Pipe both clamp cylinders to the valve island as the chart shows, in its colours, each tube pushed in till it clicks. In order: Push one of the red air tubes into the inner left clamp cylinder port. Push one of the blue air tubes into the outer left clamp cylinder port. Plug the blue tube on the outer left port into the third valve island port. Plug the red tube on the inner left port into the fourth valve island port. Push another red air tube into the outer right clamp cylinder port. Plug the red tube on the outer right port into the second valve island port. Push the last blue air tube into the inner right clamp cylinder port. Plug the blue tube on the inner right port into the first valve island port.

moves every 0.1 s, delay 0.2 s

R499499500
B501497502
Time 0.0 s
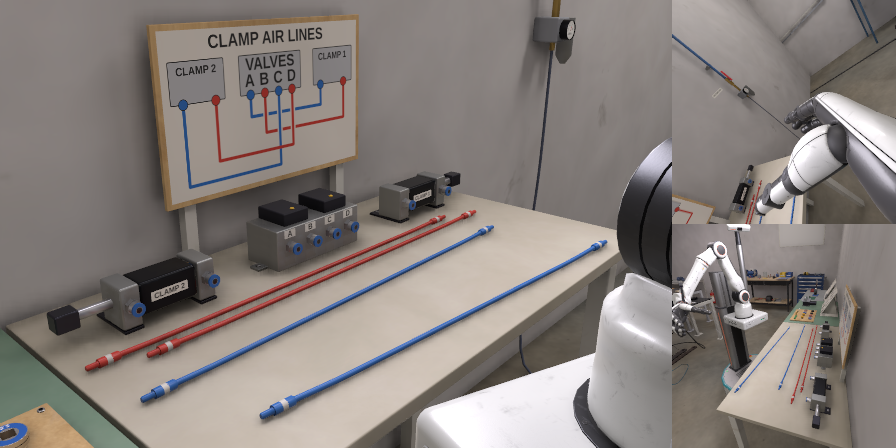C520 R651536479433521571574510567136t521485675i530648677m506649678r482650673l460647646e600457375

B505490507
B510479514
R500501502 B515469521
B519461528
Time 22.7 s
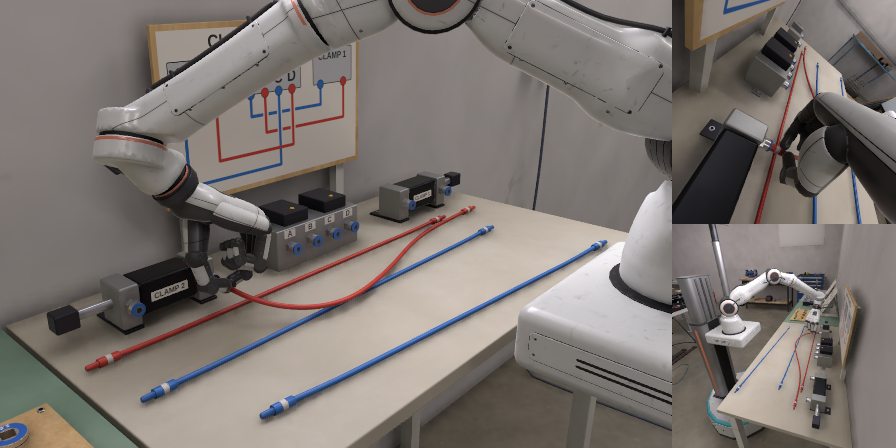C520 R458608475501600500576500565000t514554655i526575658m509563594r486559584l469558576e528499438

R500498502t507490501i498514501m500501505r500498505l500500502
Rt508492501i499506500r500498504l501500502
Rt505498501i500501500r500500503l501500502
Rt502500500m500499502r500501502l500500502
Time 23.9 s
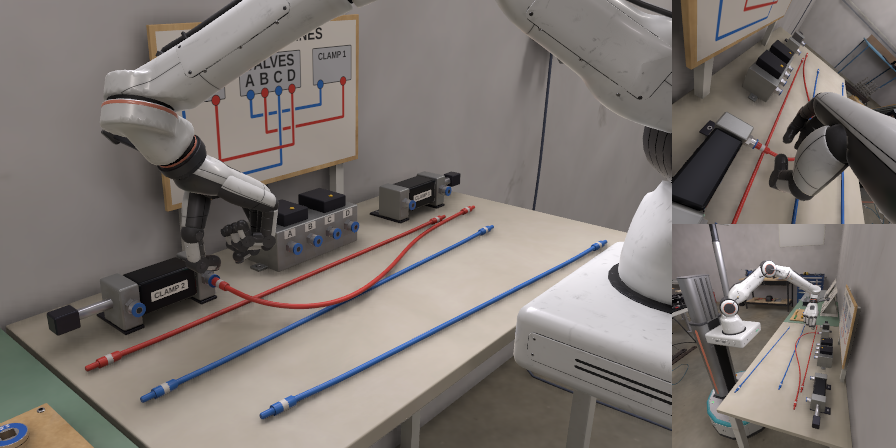C520 R459596470494600501569503572011t525544654i525590657m509562605r486557594l470555585e535487435

R503490486506488510500
R502491486506487510500
R501493485506487509500
R501494485506487508500
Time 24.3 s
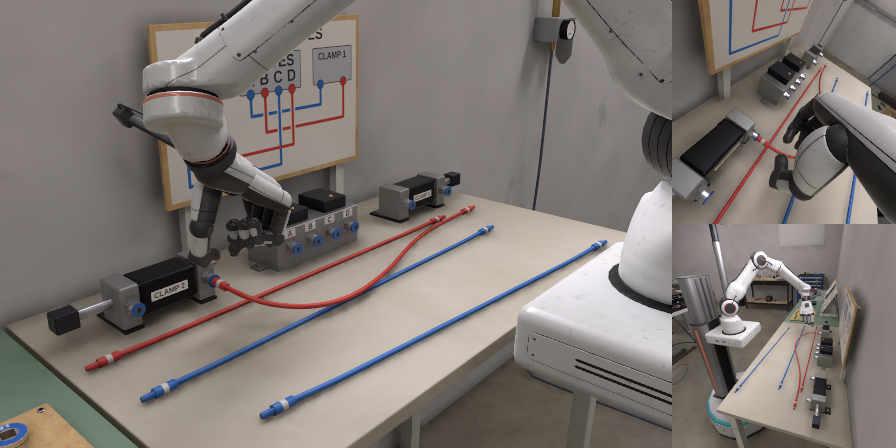C520 R459591464477597507552506585011t525544654i525589657m509562605r486557594l470555585e546474429

R501495484506486507500
R500495484506485506500
R499497484506484503500
R499498483506484501500
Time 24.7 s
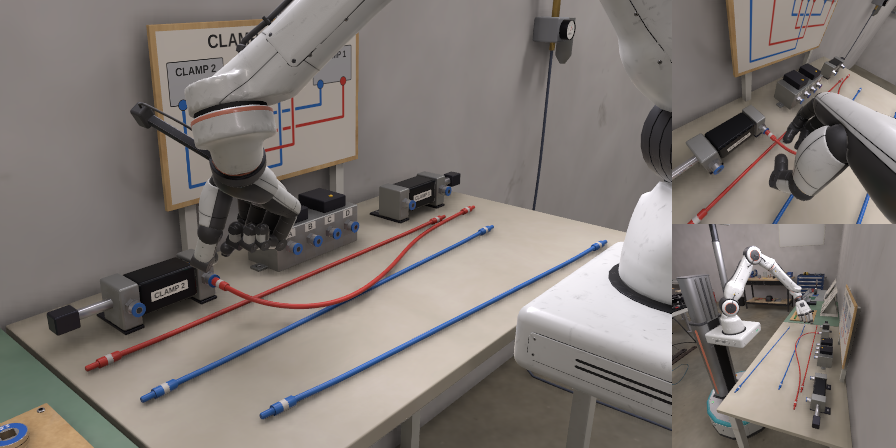C520 R458589458464593509532503595011t525544654i525589657m509562605r486557594l470555585e555467425

R498499483506484500500
R498501484506484499500
R498502484506484499500
R498502484505484500500
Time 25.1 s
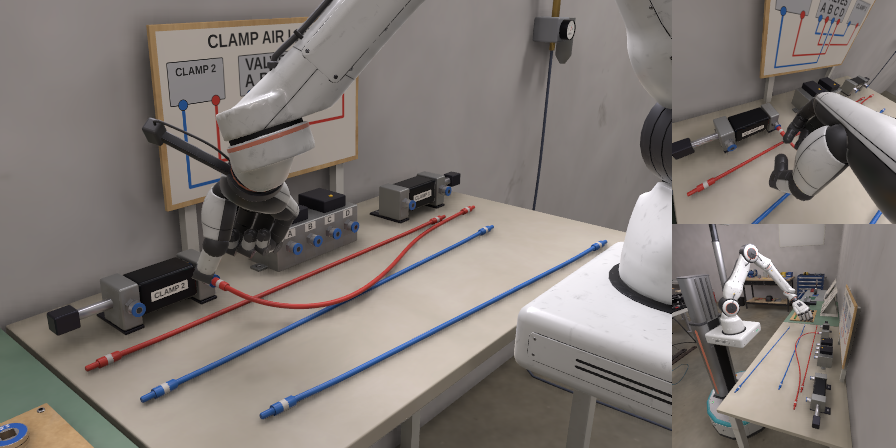C520 R457589450461592508508494600011t525544654i525589657m509562605r486557594l470555585e559465422

R498504485505484499500
R498506485505484497500
R497507485504484496500
R497507486504485494500
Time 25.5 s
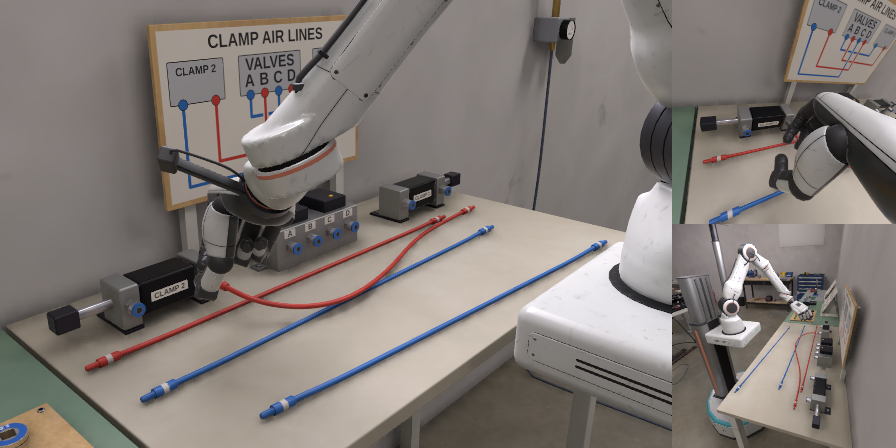C520 R455591443462592507483486597011t525544654i525589657m509562605r486557594l470555585e561464420

R497507488503485493500
R496507488502486491500
R496507489501486490500
R495507488500486490500
